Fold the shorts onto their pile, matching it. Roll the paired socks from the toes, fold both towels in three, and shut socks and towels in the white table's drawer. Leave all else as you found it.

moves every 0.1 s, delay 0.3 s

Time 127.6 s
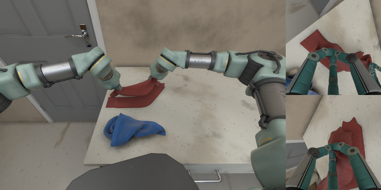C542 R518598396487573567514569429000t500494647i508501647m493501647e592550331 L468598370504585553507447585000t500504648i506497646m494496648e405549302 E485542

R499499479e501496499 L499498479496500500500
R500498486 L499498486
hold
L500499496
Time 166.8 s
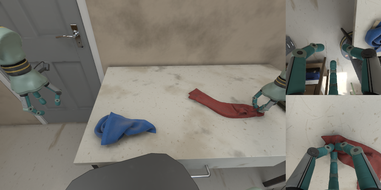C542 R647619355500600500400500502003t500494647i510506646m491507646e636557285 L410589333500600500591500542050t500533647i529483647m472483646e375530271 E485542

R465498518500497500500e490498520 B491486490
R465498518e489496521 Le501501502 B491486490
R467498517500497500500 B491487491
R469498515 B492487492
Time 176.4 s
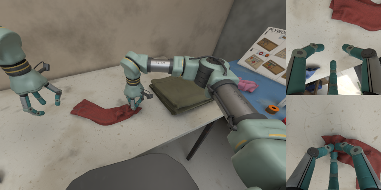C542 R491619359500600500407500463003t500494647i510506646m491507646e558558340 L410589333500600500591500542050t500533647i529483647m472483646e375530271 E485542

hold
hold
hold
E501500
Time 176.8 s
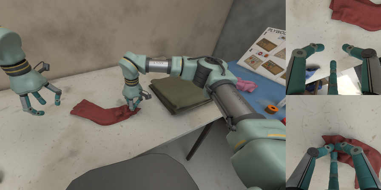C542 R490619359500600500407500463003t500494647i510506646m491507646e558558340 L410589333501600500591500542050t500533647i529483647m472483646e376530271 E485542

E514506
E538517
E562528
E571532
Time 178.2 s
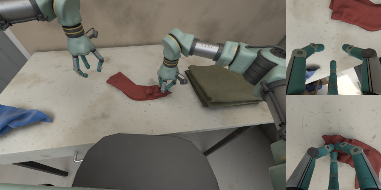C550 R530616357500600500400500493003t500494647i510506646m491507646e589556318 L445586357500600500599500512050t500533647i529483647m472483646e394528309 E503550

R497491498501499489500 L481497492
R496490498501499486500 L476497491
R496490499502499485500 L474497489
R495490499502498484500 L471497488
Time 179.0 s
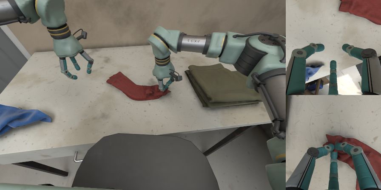C550 R528612357523597502403523491003t500494647i510506646m491507646e576546322 L433586353501600500599499512050t500533647i529483647m472483646e385529301 E503550

R493498498502500484500 L466496486
R492499498502500483500 L467496486
R491499499502500483500 L468497487
R489499498502500483500 L470496488
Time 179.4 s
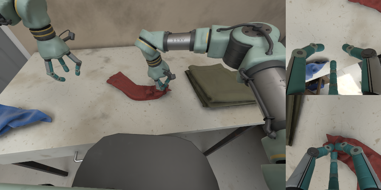C550 R527611357540592504409540491003t500494647i510506646m491507646e565542323 L423585349501600500599499512050t500533647i529483647m472483646e378530294 E503550

R488500498502500483500 L472497488
R487501498502500483500 L475497489
R488500498502500483500 L478497491
R488500498502500484500 L482497492
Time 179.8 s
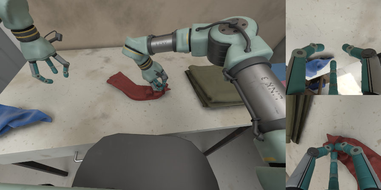C550 R525611357554584505416554491003t500494647i510506646m491507646e555540324 L414585346501600500599499512050t500533647i529483647m472483646e374531289 E503550

R488500498502499485500 L486497494
R489500498502499487500
R490501497502500489500
R492501498502500491500 L500498498
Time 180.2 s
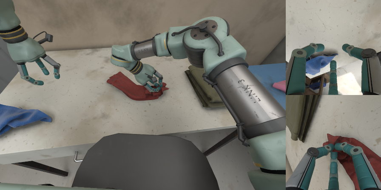C550 R521611357568573506428569492003t500494647i510506646m491507646e540540322 L407584344501600500599499512050t500533647i529483647m472483646e371532284 E503550

R492503498501500492500
R493504498501500493500
R493505497501500494500
R493506497501500494500
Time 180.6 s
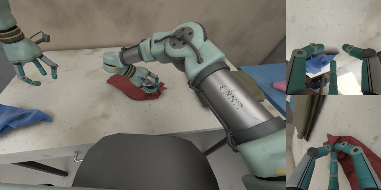C550 R518612356577563508437578494003t500494647i510506646m491507646e527543319 L405584343500600500599500512050t500533647i529483647m472483646e370532282 E503550

R494506498501500495500
R496505498e487517497
R497504498500500498500e492517499
R499503498500500499500e497514500
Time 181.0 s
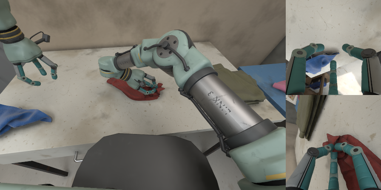C550 R516614356581558508443582494003t500494647i510506646m491507646e521546318 L405584343500600500599500512050t500533647i529483647m472483646e370532282 E503550

hold
hold
hold
hold
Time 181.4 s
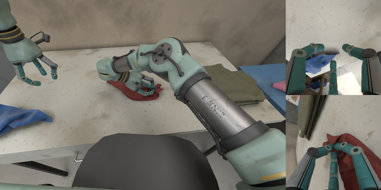C550 R515615356582556508444583494003t500494647i510506646m491507646e520550317 L405584343500600500599500512050t500533647i529483647m472483646e370532283 E503550

hold
hold
R502499498
R503499498 L502498499
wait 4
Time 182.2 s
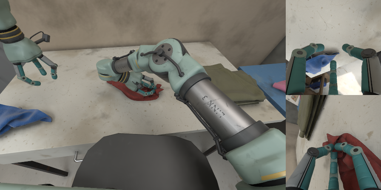C550 R515615356582556508444583494003t500494647i510506646m491507646e520550318 L405584343500600500599500512050t500533647i529483647m472483646e370532283 E503550

R501499499t500525482i472483476m530481474
Rt500507492i487492489m514490488
R500500499500500501500t500482499i511506499m489504498
Rt500473500i523513501m476512500
R499500499500500502500t500472501i526516502m474515501
R499499499500500503500t500481501i517511502m477514501
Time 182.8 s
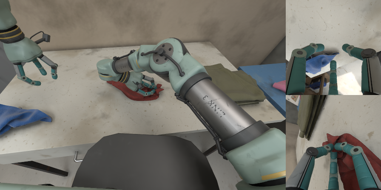C550 R515615356582556508444583494006t500490645i510505644m490505645e520550318 L406584343500600500599500512050t500533647i529483647m472483646e370532283 E503550

R499499499500500503500t500492500i507505501m484510500
R499499499500500504500t500498500i501501500m489508500
R497499498500500504500m494506500
R496498498499500505500i499499500m497504501
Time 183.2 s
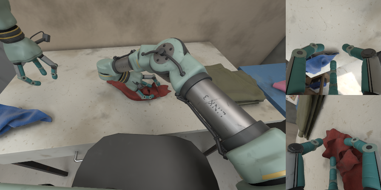C550 R514615356581558508442581494063t500461646i534520646m464520646e521550318 L406584343500600500599500512050t500533647i529483647m472483646e370532283 E503550

R494498498499500507500m500503501
R493497498498500509500m502503501
R492497497498500511500m503502501
R492496497499500512500m504502501
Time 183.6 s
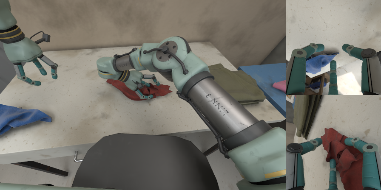C550 R513615356578562508438578494066t500462646i533519646m460521646e523549318 L406584343500600500599500512050t500533647i529483647m472483646e370532283 E503550

R493495498499500512500m504501501
R495493498499500513500m504501501
R498490499498500513500m504500500
R502486499498500514500m503499500
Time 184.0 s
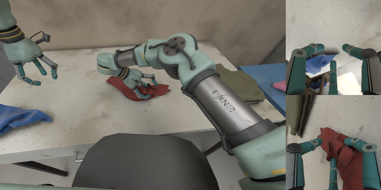C550 R510615356570571507429570493063t500462646i533519647m464522647e527547320 L406584343500600500599500512050t500533647i529483647m472483646e370532283 E503550

R504481499498500515500m502498500
R506476499499500516500m501498499
R508473499499500516500
R509472500499500516500m500499500
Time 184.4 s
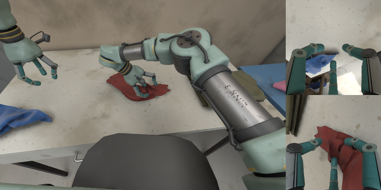C550 R509612356559580506420560492061t500462646i533519647m467521647e535544322 L406584343500600500599500512050t500533647i529483647m472483646e370532283 E503550

R510475500498500517500
R511480500498500518500
R514486500498500518500
R517491501498500519500
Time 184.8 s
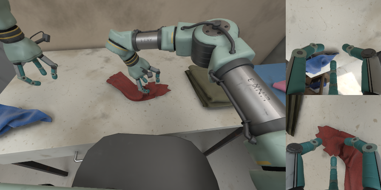C550 R510605356547588505412547491060t500462646i533519647m468520646e545541323 L406584343500600500599500512050t500533647i529483647m472483646e370532283 E503550

R522494501497500520500
R527496502497500522500
R532497502497500523500
R536496503498500523500
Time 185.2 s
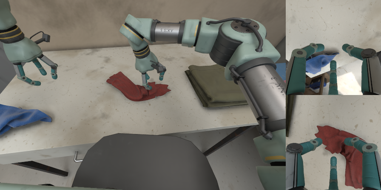C550 R515601356526597503404526490060t500462646i533519647m467520647e563542324 L405584343500600500599500512050t500533647i529483647m472483646e370532283 E503550

R538497503498500523500
R538497503498500522500e557530483
R536498503498500521500
R533498502498500518500
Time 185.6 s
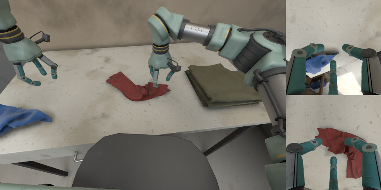C550 R524601357502600500401502490060t500462646i533519647m467520647e583549320 L405584343500600500599500512050t500533647i529483647m472483646e370532282 E503550

R528498502498500515500
R523498501499500512500
R515498501
R509499500
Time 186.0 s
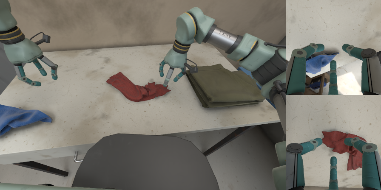C550 R533601358481598498402481490060t500462646i533519647m467519647e597557315 L405584343500600500599500512050t500533647i529483647m472483646e369533282 E503550

hold
hold
hold
R497499499500500501500 L509499501500501498500t500495500i497502500m503502500
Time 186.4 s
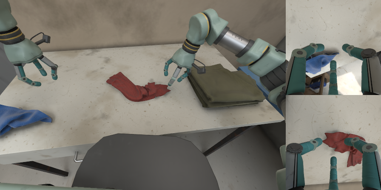C550 R537601358475597498404475490060t500462646i533519647m467520647e601559312 L405584343500600500599500512050t500533647i529483647m472483646e369533282 E503550

R493498500499499502500 L518501504500503497500i496503500m504503500
R488498501499499504500 L528502506500504495500
R485498502499498504500 L533504508500505494500t500494498i492505498m508505498
R483498503499498505500 L538505509500505492500t500499500i499500500m501500500
R481498503499498505500 L541506510500506491500t500501500
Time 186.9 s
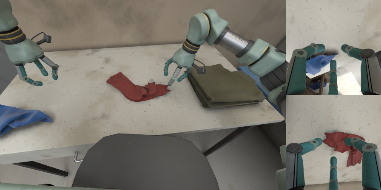C550 R536601359474597498404474490060t500462646i533519647m467520647e601560313 L407585344502600500599498511045t500529647i527485647m474485646e370533283 E503550

R479498503499498506500 L544507510500506491500
R478498503499497506500 L546508511500507490500
R478498503500497506500 L549509511500507490500
R478498503500497505500 L550509512500507490500
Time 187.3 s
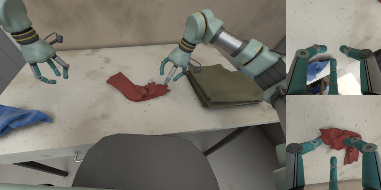C550 R530600360469595495406469488060t500462646i533519647m467520647e597561315 L419587347510599499599490505039t500527646i524486646m477486646e374534290 E503550

R478498503499498505500 L551510512499507490500
R478498503499498505500 L551511512499508489500
R479498502499498505500 L552512512500508489500
R481498501500498504500 L551513512500507489500
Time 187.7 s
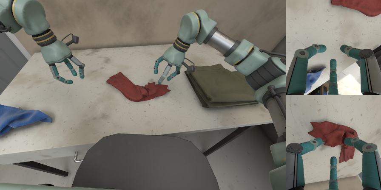C550 R523600361464593494408463485060t500462646i533519647m467520647e592562317 L434590350520598497598480497040t500528646i524486646m476486646e379536298 E503550

R483498500 L550513512500507490500
R486498500500499502500 L548514511500506490500
R488499500 L546514510500506491500
R490500499 L544515510500506491500
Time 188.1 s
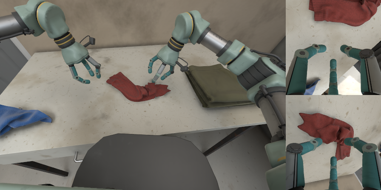C550 R516600362460591492410459484060t500462646i533519647m467520647e588564318 L450594354530595494595469490040t500528646i524486646m476486646e386540306 E503550

R491501499 L541515509500506492500
R491503498 L537515508500505493500
R491504498 L533515507500504494500
R492505498 L528515506500503495500
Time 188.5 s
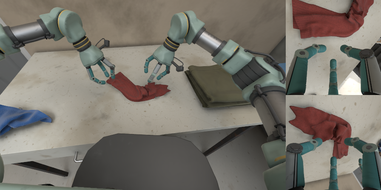C550 R512600362459591492411458483060t500462646i533519647m467520647e585564319 L463598357538592492591461484040t500528646i524486646m476486646e391544311 E503550

R492506498 L523514504
R493507499 L518515502500502497500
R494509499 L514516501
R494509499e495504501 L510518500e509509505
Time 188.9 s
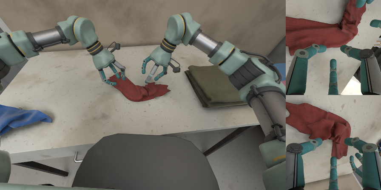C550 R509602362459591492411458483060t500462646i533519647m467520647e583565320 L475604360544589489587455480040t500528646i524486646m476486646e399550317 E503550

R495510498e494509501 L507520499e506510505
R496509498 L506522498
R497509498 L505522498
R498509499 L505522498
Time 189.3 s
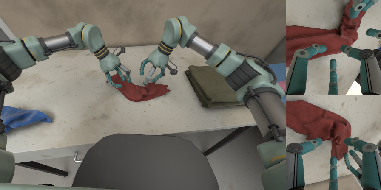C550 R507604362459591492411458483060t500462646i533519647m467520647e582566320 L479609361546588488586453479040t500528646i524486646m476486646e401553319 E503550

R499510499 L504518499
R500511499 L503513499
R501513498 L502507499
R501514498
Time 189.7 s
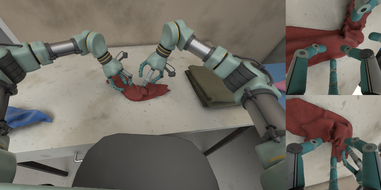C550 R506607362459591492411458483060t500462646i533519647m467520647e581569320 L480616361546588488585453479040t500528646i524486646m476486646e402556319 E503550

R501514499
R501513499
R501511499
R500508499 Lm499500501
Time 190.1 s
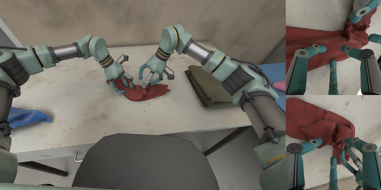C550 R506612362459591492411458483060t500462646i533519647m467520647e581572319 L481618361546588488586453479040t500528646i524486646m476486646e403557320 E503550

R501504499
R502501499 Li501499501
R503500499
R505499499
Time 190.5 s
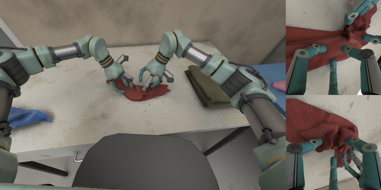C550 R506615362459591492411458483060t500462646i533519647m467520647e581574319 L481618361546588488586453479040t500528646i524486646m476487646e403557320 E503550

R506499498t500500501 Li501499501
R508499498 Lm499499500
R509499498
R510499498 Lm499498500
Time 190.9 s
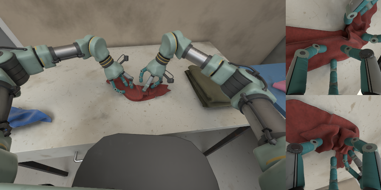C550 R507616362459591492411458483060t500462646i533519647m467520647e582574319 L481618361546588489586453479039t500528646i524487646m476487647e403557320 E503550

R511499498t500498500 Li502498501
R513499498 Li502498502m499498501
R514499498
R514499498
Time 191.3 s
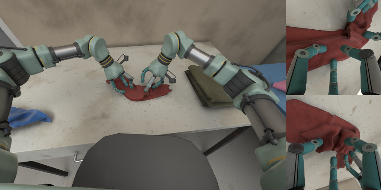C550 R509616362459591492411458483059t500463647i533519647m467520647e584574318 L481618361546588489586453479039t500528646i524487646m476486646e403557320 E503550

R515499498
R515499498t500498500 L500501498
R516499498
R516499499 Li503497500
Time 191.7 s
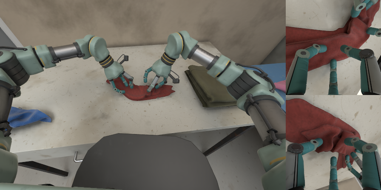C550 R513616362459591492411458483059t500463647i533519647m467520647e587574317 L481618361546588489586453478040t500528646i524487647m476486647e403557320 E503550

R516499499
R516499499t500498501
R516499499
R516499499
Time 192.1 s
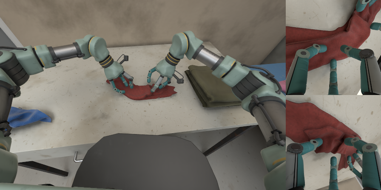C550 R518616361459591492411458483060t500462646i533519647m467520647e591573316 L481618361546588489586453478040t500528646i524487647m476486647e402557320 E503550

R516499499
R516499499 Li502497501
R515499500
R514499500t500498500
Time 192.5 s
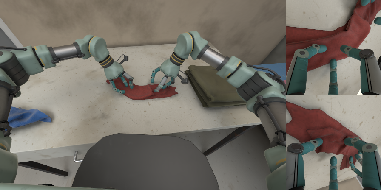C550 R522615361459591492411458483060t500462647i533519647m467520647e594573314 L481618361546588488585453478040t500528646i524486646m476486647e402557320 E503550

R514499500
R514498500 Lm498498500
R515498501
R515497501 Li502497502
